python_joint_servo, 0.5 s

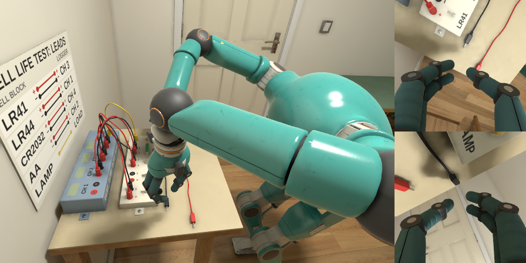R joints 142 39 -117 93 -82 104 -85, 526 -201 62, 3 -76 -65, 91 -25 33, 18, tips 0 -19 146, 12 17 147, -12 17 147. L joints 140 77 -99 101 -64 79 -105, 530 200 125, 1 -15 -99, -90 -44 5, 18, tips 0 18 146, 12 -17 147, -12 -17 146. Torso joints 323. Base. Camera 553 550 526, -18 -82 -55, -98 16 8
right.servo_j([2.482, 0.680, -2.050, 1.615, -1.430, 1.813, -1.476])
right.gripper.move(0.018)
right.move_thumb(0.000, -0.019, 0.146)
right.move_index(0.012, 0.017, 0.147)
right.move_middle(-0.012, 0.017, 0.147)
left.servo_j([2.451, 1.345, -1.721, 1.754, -1.114, 1.376, -1.832])
left.gripper.move(0.018)
left.move_thumb(0.000, 0.018, 0.146)
left.move_index(0.012, -0.017, 0.147)
left.move_middle(-0.012, -0.017, 0.146)
torso.move(0.323)
base.move(0.000, 0.000, 0.000)

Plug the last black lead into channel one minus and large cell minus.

right.servo_j([2.450, 0.686, -2.064, 1.621, -1.457, 1.786, -1.464])
left.move_thumb(0.000, 0.017, 0.146)
left.move_middle(-0.012, -0.016, 0.146)
